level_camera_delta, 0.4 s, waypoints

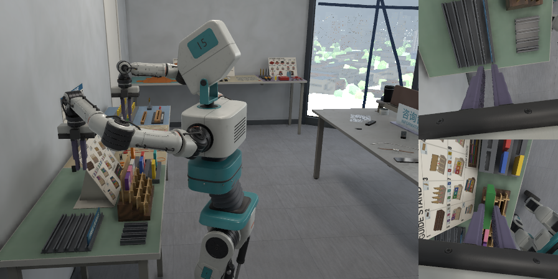R -407 488 1825, 0 100 0, 100 0 8, 15. L -487 541 1347, -1 100 1, 100 0 8, 14. Base. Camera 864, 0 31 95, 100 0 0

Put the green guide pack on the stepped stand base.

R538491360499500500485 L500500500 B500500500
